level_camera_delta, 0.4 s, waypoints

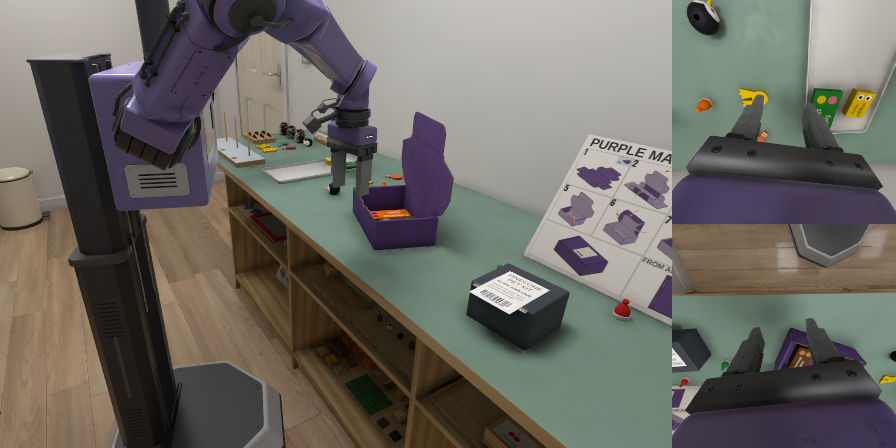R 33 292 832, 0 100 0, -65 0 76, 60. L 38 363 1414, 0 100 0, -28 0 96, 55. Base. Camera 1274, 1 42 91, 100 -1 0

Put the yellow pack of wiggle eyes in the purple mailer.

R500500500 L463520653501494500497 B500500500
